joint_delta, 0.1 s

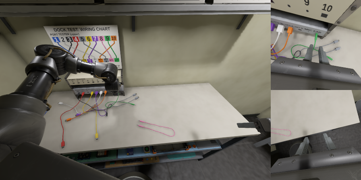R joints 127 71 -123 128 -65 -4 -55, 473 -400 244, 41 14 -90, 34 -94 1, 50. L joints 98 36 -116 108 -67 -34 1, 601 308 131, 52 19 -83, 36 -93 1, 20. Torso joints 815. Base. Camera 129 24 656, 70 21 -69, 29 -96 0

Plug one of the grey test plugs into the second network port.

R500499500500500500500500 L508498506571501486477530 B500500500
